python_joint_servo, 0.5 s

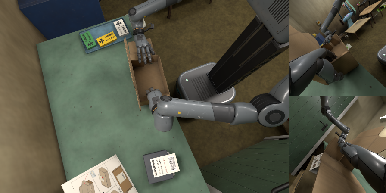R joints 18 24 -6 58 106 -78 -102, 526 -165 798, 14 64 -76, 15 74 65, 27, tips 58 103 74, 33 141 98, 6 153 102, -22 144 97. L joints 39 31 -39 69 91 -71 -77, 570 99 839, -1 -14 -99, 12 98 -14, 36, tips 17 -29 124, 27 -81 125, 6 -82 125, -16 -81 121. Torso joints 743. Base. Camera 698 296 1657, -10 -28 -96, -93 36 -1
right.servo_j([0.317, 0.415, -0.099, 1.009, 1.853, -1.370, -1.788])
right.gripper.move(0.027)
right.move_thumb(0.058, 0.103, 0.074)
right.move_index(0.033, 0.141, 0.098)
right.move_middle(0.006, 0.153, 0.102)
right.move_ring(-0.022, 0.144, 0.097)
left.servo_j([0.675, 0.537, -0.687, 1.198, 1.594, -1.234, -1.349])
left.gripper.move(0.036)
left.move_thumb(0.017, -0.029, 0.124)
left.move_index(0.027, -0.081, 0.125)
left.move_middle(0.006, -0.082, 0.125)
left.move_ring(-0.016, -0.081, 0.121)
torso.move(0.743)
base.move(0.000, 0.000, 0.000)

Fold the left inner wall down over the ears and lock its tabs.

right.servo_j([0.331, 0.411, -0.119, 0.975, 1.821, -1.348, -1.768])
right.gripper.move(0.024)
right.move_index(0.032, 0.134, 0.104)
right.move_ring(-0.020, 0.130, 0.111)
left.servo_j([0.677, 0.524, -0.647, 1.140, 1.651, -1.257, -1.414])
left.gripper.move(0.031)
left.move_thumb(0.017, -0.034, 0.124)
left.move_index(0.027, -0.081, 0.124)
left.move_middle(0.006, -0.081, 0.125)
left.move_ring(-0.016, -0.082, 0.120)
torso.move(0.742)
base.move(0.000, 0.000, -0.001)
